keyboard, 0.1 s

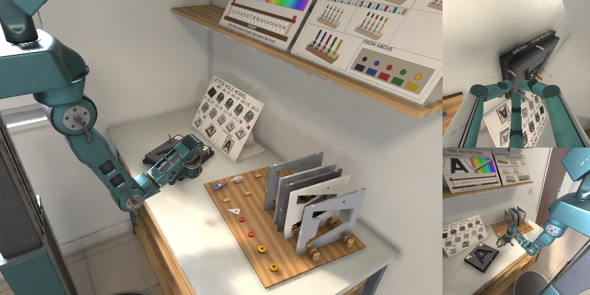R -141 792 1054, -24 60 77, -17 -80 57, 16, tips 0 -16 152, 13 8 152, -15 9 152. Base. Camera 1713, 0 55 83, 100 -1 0

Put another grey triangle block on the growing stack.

> d4 f1 k1 q1 l1 z3 thumb 0 -3 0 index 3 1 1 middle -2 1 0
